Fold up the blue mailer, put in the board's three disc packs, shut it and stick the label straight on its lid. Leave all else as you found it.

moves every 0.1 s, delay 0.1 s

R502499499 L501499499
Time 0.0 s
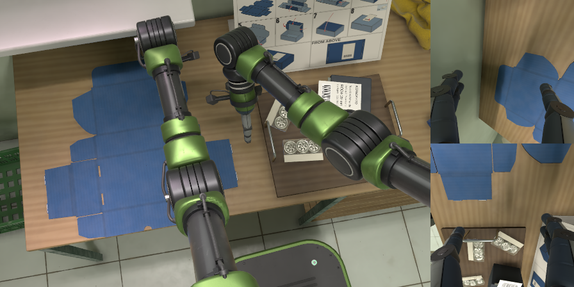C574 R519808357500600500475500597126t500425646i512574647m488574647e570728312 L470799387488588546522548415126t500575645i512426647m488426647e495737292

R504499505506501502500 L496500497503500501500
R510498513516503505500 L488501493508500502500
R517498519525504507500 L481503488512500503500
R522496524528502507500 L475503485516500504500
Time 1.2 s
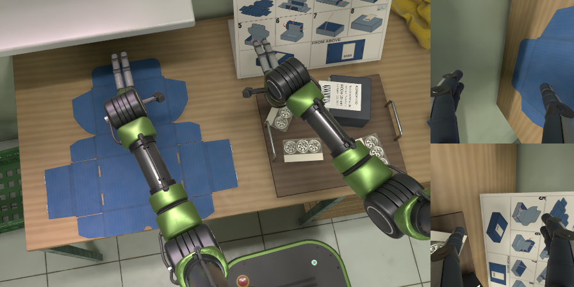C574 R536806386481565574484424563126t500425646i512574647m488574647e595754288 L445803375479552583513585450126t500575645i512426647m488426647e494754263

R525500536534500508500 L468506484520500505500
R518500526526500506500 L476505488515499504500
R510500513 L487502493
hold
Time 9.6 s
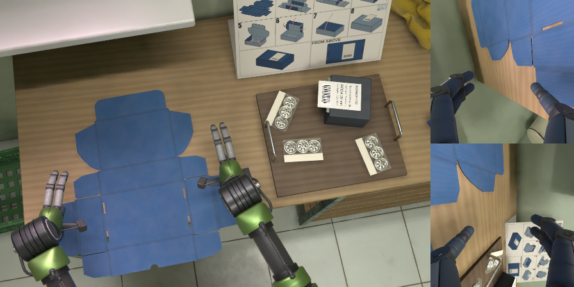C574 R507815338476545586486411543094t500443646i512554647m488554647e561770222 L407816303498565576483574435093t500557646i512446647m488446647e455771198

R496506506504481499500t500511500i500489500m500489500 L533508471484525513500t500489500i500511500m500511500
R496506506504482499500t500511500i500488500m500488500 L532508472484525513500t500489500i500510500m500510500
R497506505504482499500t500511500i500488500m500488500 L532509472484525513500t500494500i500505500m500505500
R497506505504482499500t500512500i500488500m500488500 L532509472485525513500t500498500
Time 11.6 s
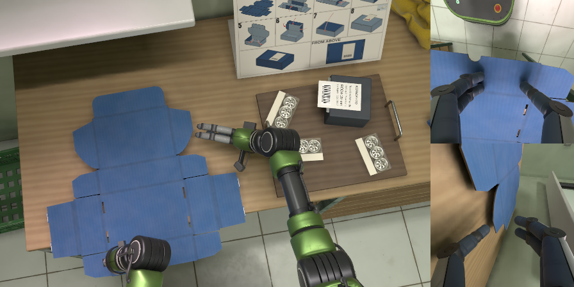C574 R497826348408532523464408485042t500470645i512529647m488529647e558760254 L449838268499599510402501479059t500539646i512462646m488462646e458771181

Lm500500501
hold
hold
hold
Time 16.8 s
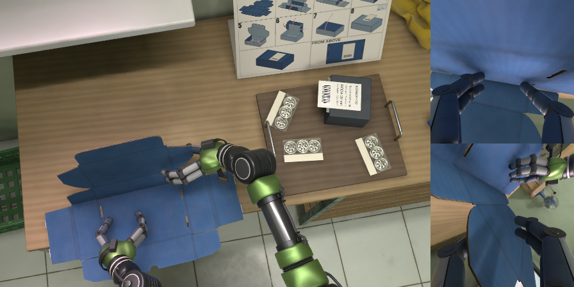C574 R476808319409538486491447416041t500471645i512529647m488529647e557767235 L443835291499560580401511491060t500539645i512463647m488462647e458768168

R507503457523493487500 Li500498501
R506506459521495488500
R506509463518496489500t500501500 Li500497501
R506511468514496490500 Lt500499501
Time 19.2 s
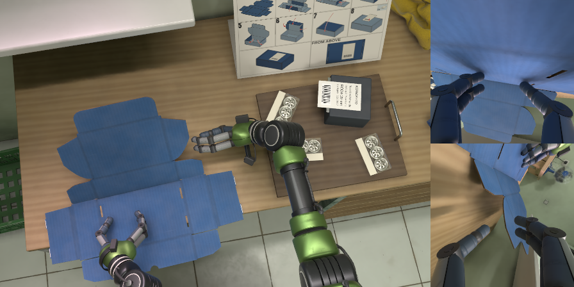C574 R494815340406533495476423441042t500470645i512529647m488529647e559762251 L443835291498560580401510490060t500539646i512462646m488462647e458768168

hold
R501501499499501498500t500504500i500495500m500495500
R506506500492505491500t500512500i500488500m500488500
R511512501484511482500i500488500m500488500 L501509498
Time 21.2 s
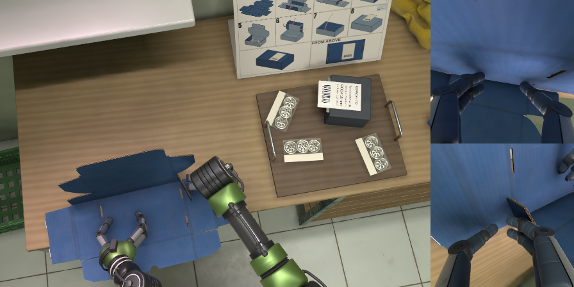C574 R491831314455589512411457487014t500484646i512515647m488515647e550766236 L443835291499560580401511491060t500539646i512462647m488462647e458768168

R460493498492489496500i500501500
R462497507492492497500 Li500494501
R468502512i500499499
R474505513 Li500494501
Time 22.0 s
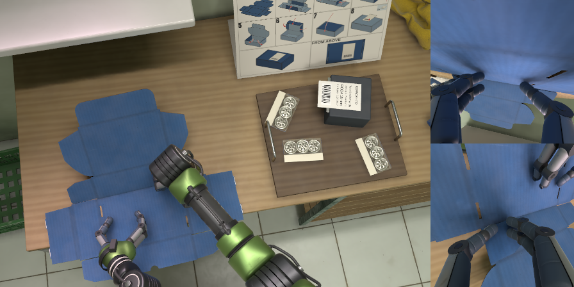C574 R472830315459591498411460479014t500484646i512515647m488514647e534756249 L443835291499560580401511491060t500539645i512462647m488462647e458768168

R519495491501501501500m500502500
R529493487502502501500
R533495488504504501500
R534498494506506502500
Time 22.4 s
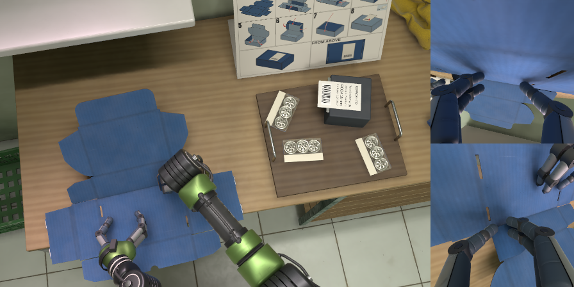C574 R478829312458591500411459479015t500484646i512515647m488516647e539760244 L443835291499560580401511491059t500539645i512462647m488462647e458768168

R536503504507509503500m500499500
R537507510507511504500
R527506510
hold
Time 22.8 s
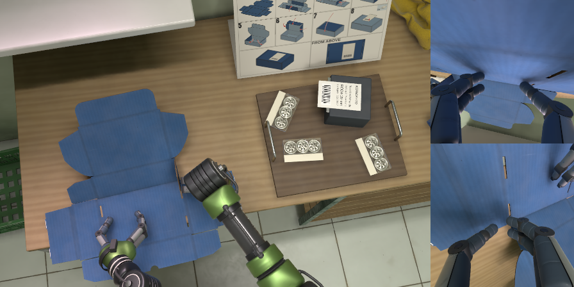C574 R491830314455589512411457486014t500484646i512515647m488516647e549766236 L443835291499560580401511491060t500539646i512462647m488462647e458768168

R504501502501501500500
Li500494501
R500500500 Lt500501500
hold
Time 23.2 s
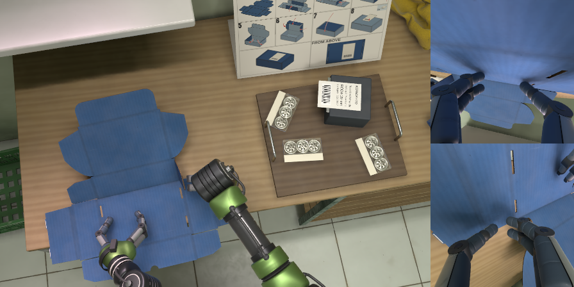C574 R493830315455588514411457487014t500484646i512515647m488515647e551766234 L443835291499560580401511491060t500539646i512462647m488462647e458768168

Li500494501
R500500501
hold
R500501501 Li500493501
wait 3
R512492487493508508500t500496500i500504500m500504500 L500509500492500501500
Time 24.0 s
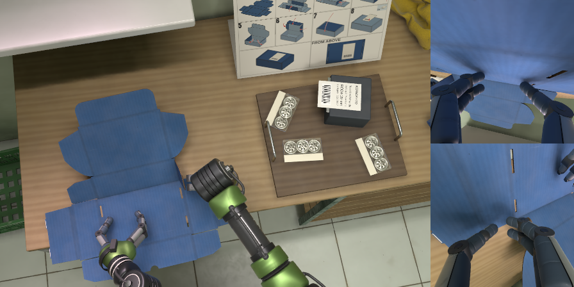C574 R492830315455588514411457487014t500484646i512515647m488515647e551766235 L443835291499560580401511491060t500539645i512462646m488462647e458768168

R523486472487515516500t500487500i500513500m500512500 L500508501486501501500t500501501
R520485454487522520500t500487500i500513500m500513500 L500508502482501501500t500501501
R507489444492525519500 L501508503481502501500
R491495438498527516500 L501508503481502501500
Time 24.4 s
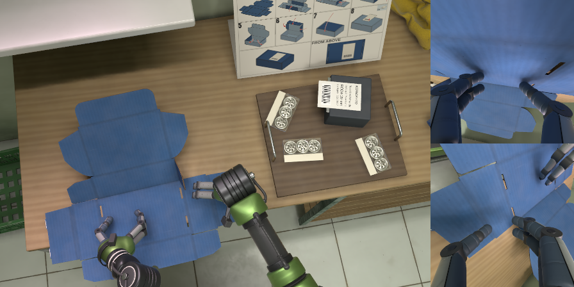C574 R498826305443581513419442509037t500472646i512526647m488526647e557769227 L443835291499570571401509490059t500538646i512461646m488462647e458769170

R482498436502527513500 L500509503480502501500
R477500436504527511500 L500509503480502501500t500502500i500494501
R476500436505526510500 L500509502480502501500
R476501437505526510500 L501510502481502501500
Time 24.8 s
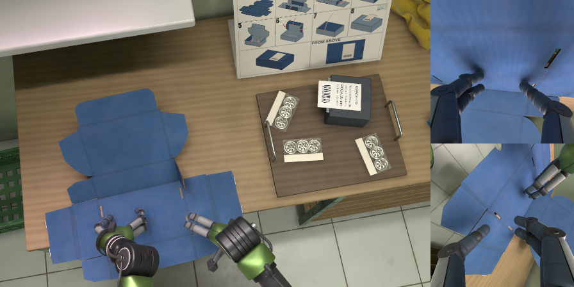C574 R492825283440572535435430531042t500470646i512529647m488529647e570771207 L443835293500584554401507490060t500538646i512461646m488462647e459770179

R477503440504525510500 L501510502481501501500
R478513452503520509500 L501510502481501501500i500495502
R478523467502514507500 L500510502480501502500
R479532484 L500510502480501502500t500502501i500495502
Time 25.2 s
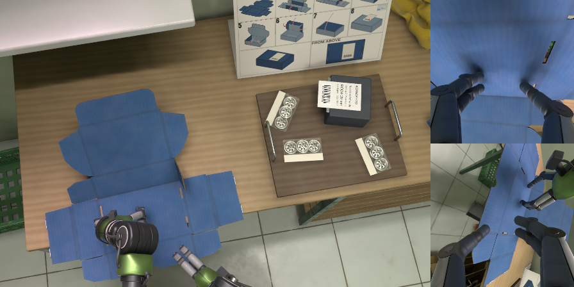C574 R485827264445563555454423544042t500470646i512529647m488529647e583769202 L443835294501594535401505489060t500539645i512461646m488462647e459771189

R481533498 L500510502481501502500
R486524512500500501500 L500510502481501502500i500496502
R489511521 L500510502482501502500
R493495521499500499500 L500510500487501501500t500503500
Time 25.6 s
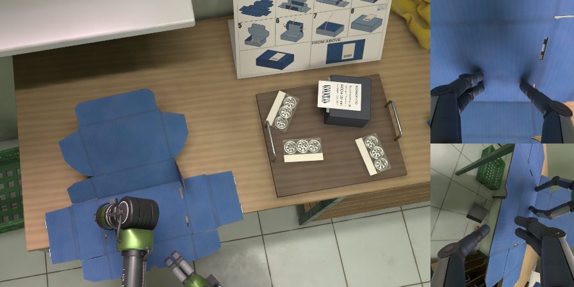C574 R479837263446561558458421545042t500470646i512529647m488529647e579770206 L443835295500599514401501489060t500539646i512461646m488462647e459770202

R495483516498500498500 Li500497502
R496474512497500497500
R496469512496500496500
R495469516495500495500 L500509497i500498502
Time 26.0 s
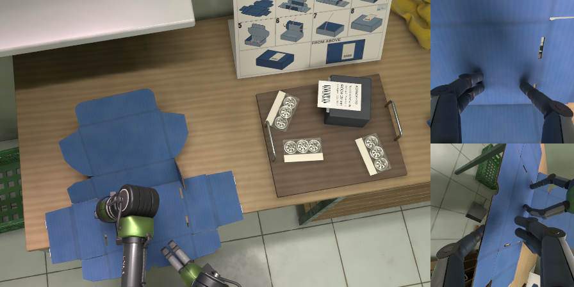C574 R477831269448564556456423547045t500467646i512529647m488529647e575771207 L443835295500600506401501490060t500539645i512461646m488462647e459769208

R493470522495500495500t500505499
R492475527494500495500t500507499
R491480532494500494500t500508499
R490488535494500494500t500509499
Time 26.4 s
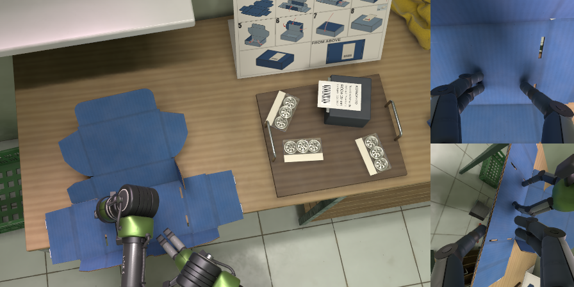C574 R475822276451571551452430552047t500465646i512529647m488529647e568771210 L443835295500600506401501489061t500539645i512461646m488462647e459769209

R490495536494500493500t500510498 Li500499502
R490501533494500494500t500510498 Lt500502501
R492504528495500495500t500510498
R495504518497500497500t500509498
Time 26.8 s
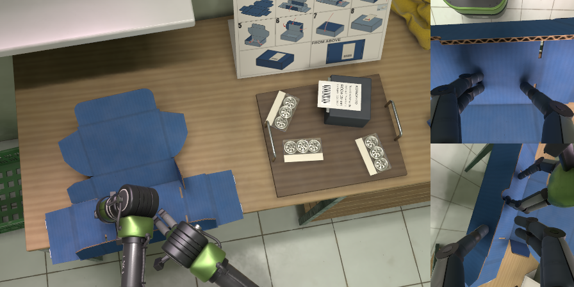C574 R472821287457578545447438557043t500469645i512529647m488529647e556770219 L443835295500600506401501489061t500539646i512461647m488462647e459769209

R499501508t500507499
R506493498498503501500 Li500500502
R513484494496506502500t500502500 Lt500502500
R522478495491509503500
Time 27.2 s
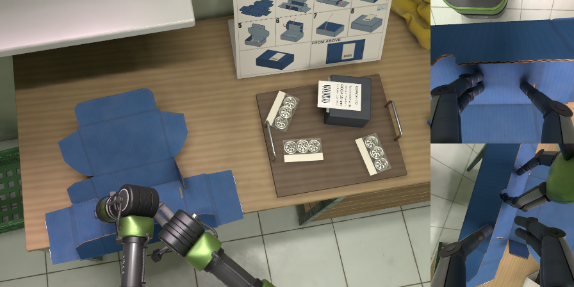C574 R473820289459580543447440560036t500475644i512529647m488529647e553769222 L443835295500600506401501489061t500539646i512461647m488462647e459769209

R525477499488510503500t500499501
R520483501491508502500t500498501 Li500501502
Rt500496501
Rt500496501
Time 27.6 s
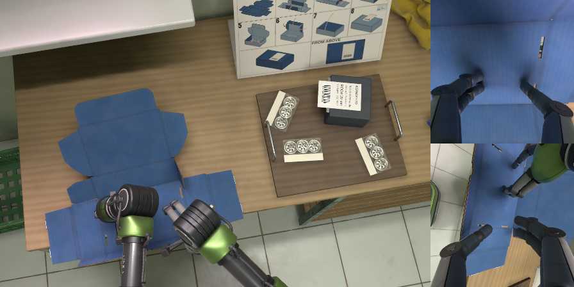C574 R480813288460584538455446572038t500474645i512529647m488529647e556770221 L443835295500600506401501489061t500540646i512461647m488462647e459769209

hold
Rt500498500
R499500500499500500500 Lt500501500
hold
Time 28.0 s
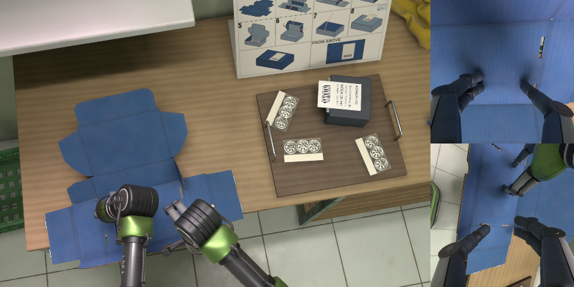C574 R481813288461584538456447572041t500470646i512529647m488529647e556770221 L443835295501600506401501489061t500540646i512461647m488462647e459769209

L501509495i500501501
L501509493i500502501
L501509492
L501509490
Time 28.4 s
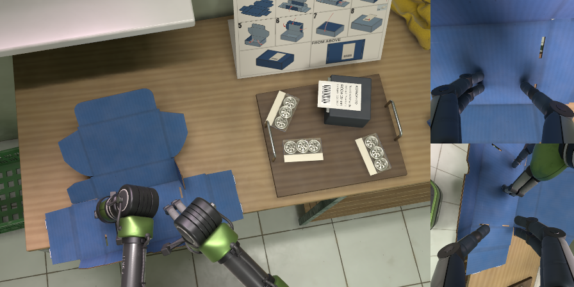C574 R481813289461584537456447573042t500470646i512529647m488529647e556770222 L443835295501600506401501489061t500540645i512462647m488462647e459770208

R500499499 L501509489499501502500
Lt500499501
hold
Lt500499500
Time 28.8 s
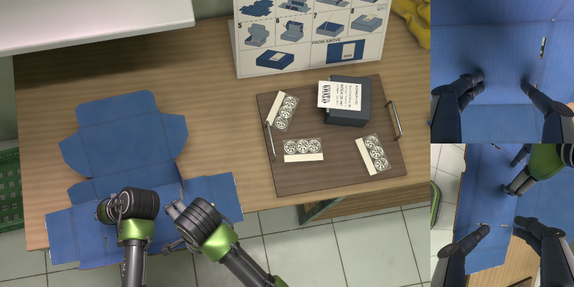C574 R481813289461584537456447572042t500470646i512529647m488529647e556770221 L443835294500600506401501490061t500540646i512462646m488462647e459770207

Lt500499500
Lt500498500
R502500502498502501500t500492500i500508500m500508500
R507501508493506503500t500483500i500517500m500516500
R511501513489510506500t500477500i500524500m500523500 Li500501502
R513501516487512508500t500480500i500520500m500520500
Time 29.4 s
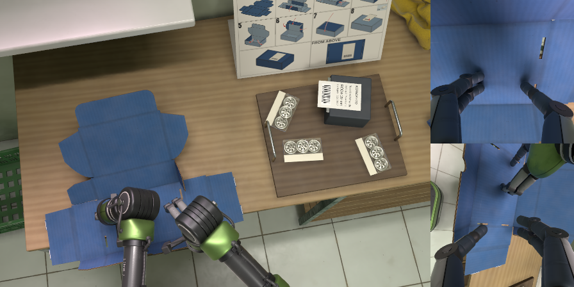C574 R481813289461585536458449575056t500462646i512536647m488536647e556770222 L443835294500600507401501490061t500540646i512462646m488462647e459770207

R514502516487513509500i500512499 Lt500498500
R514502515488513509500
R514504515487514509500 Lt500497499
R512505515486513509500
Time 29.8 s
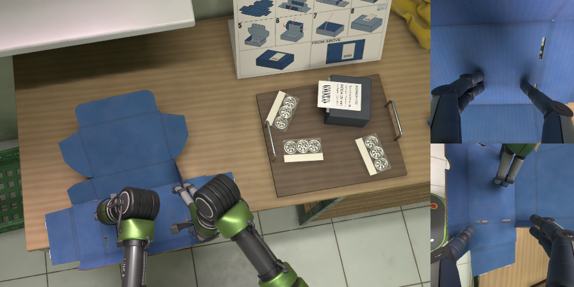C574 R486814295457586529475458587095t500443646i512555647m488555647e556769226 L443835294500600506401501490061t500540646i512462647m488462647e459770207

R511508514484513509500
R509511513483511509500 Lt500501500
R508515511484511511500
R506517510487512513500 Li500500502
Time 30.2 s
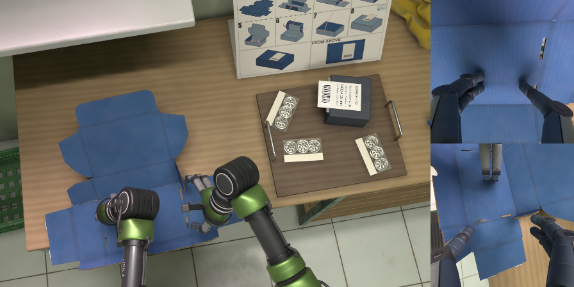C574 R490817300452585519493474596096t500443646i512556646m488556647e557768230 L443835294501600506401501489058t500538645i512462647m488462647e459770207

R506518508490514514500
R505519507492514514500
R504519506492514514500 Lt500501501
R502519506492513513500
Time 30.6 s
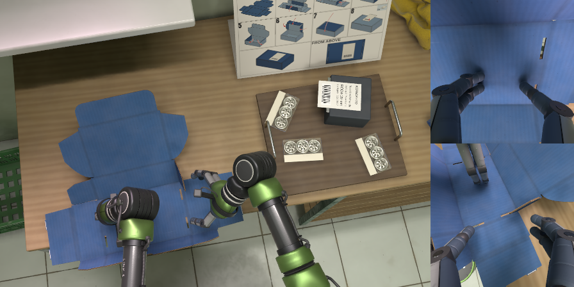C574 R491823303441579516511489599096t500443646i512556646m488556647e559768232 L443835294501600506401501489059t500538645i512462647m488462647e459770207

R499518507494512512500 Lt500501501
R495518508495511510500 Lt500502500i500499501
R489516509497509508500
R484514511497507505500
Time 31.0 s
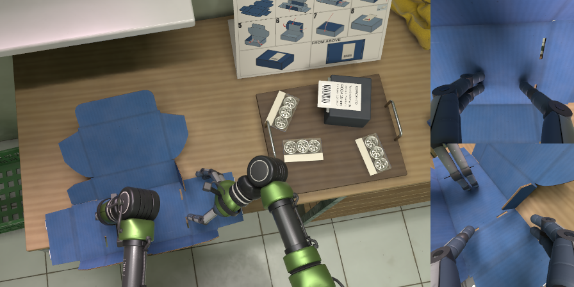C574 R491829306432571518527500596096t500443646i512556646m488556647e560768233 L443835294500600506401501489059t500539646i512463647m488462647e459770207

R478510514499505503500 L500509493
R473505516499503502500
R470502518
R470500519 Li500498502
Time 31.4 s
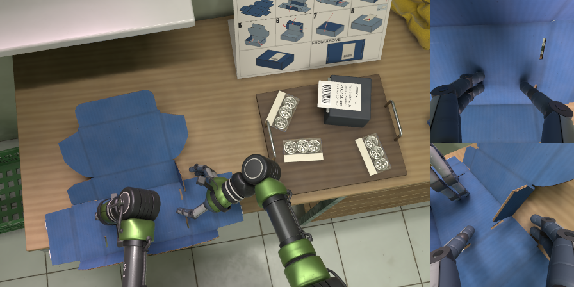C574 R484833311430568521533505594096t500443646i512556646m488556647e557766240 L443835294500600506401501490059t500539645i512463646m488462647e459770207

R473499515501500500500
R479498509503499500500
R487499500505498500500
R495499491508497500500 Lt500502501
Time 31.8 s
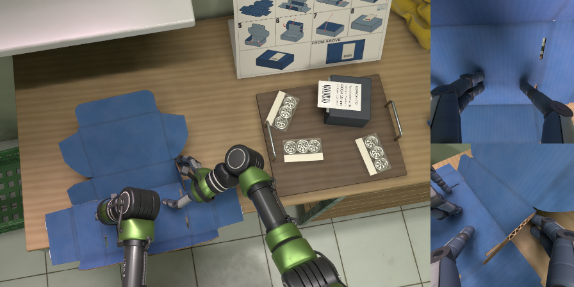C574 R475833316430568522533504594096t500443646i512556646m488556647e551762248 L443835294500600506401501490059t500539645i512462646m488462647e459770207

R501499484509496500500
R503499480510495501500
R504499480510495501500 Lt500503500i500497502
R503499480510495501500
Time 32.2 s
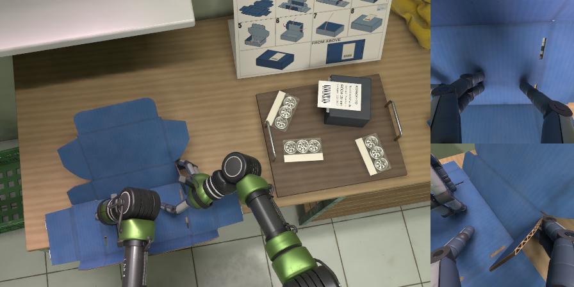C574 R474833313429565525529495596097t500443646i512557646m488556647e553764242 L443835294500600506401500490059t500539646i512463646m488462647e459770207

R503499482510496500500
R503500484508497500500i500496501
R502503489506498500500
R500509493i500494502
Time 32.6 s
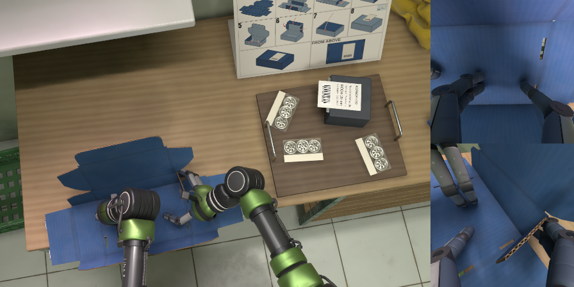C574 R475833307427561529524484596098t500443646i512559646m488556647e556767234 L443835294500600506401501490060t500540646i512463646m488462647e459770207

R499510497501499500500
R500509498i500496501 Lt500501500i500496502
Rt500503500i500495500m500497500
Rt500507501i500493501m500494501
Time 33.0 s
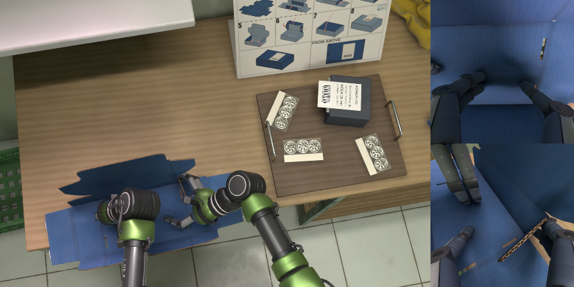C574 R476834305425560529523483596097t500443646i512558647m488557647e556767233 L443835294500600506401501490061t500540646i512463646m488462647e459770207

hold
Rt500504501i500496501m500496501 Li500496503
R500507499t500502500i500498500m500497500 Lt500501500
Rt500501500i500499500m500498500 Lt500500501i500495502
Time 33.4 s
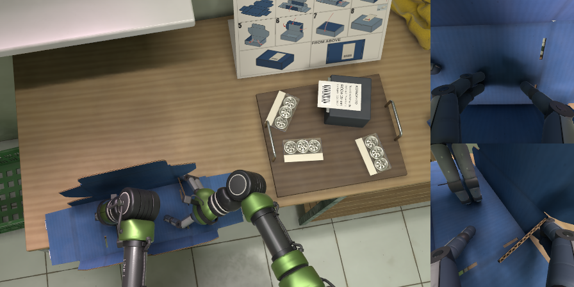C574 R475834305425560528523484596094t500445646i512555647m488556647e556767234 L443835294500600506401501490060t500540645i512462646m488462647e459770207

Rt500499500i500501500m500499500 L500504493499500501500t500494500i500504501m500506500
L498487491499497501500t500488500i500512500m500512500
Rm500499500 L494467489499494499500t500488500m500512500
Rt500499500 L488447491499493491500t500488500i500513500m500512500
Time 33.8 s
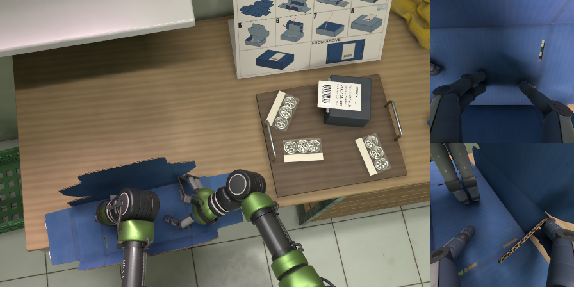C574 R475834305425560528523484596095t500444645i512557647m488556647e556768234 L443835293500600505401501488052t500535646i512466647m488467647e459770206

L480443490499493483500t500487500i500513500m500513500
L465453491500493478500t500495499i500502499m500502499
L451469492501493478500t500488496i500510497m500510497
Ri500499500m500499500 L440489495501494481500t500495500i500505500m500505500
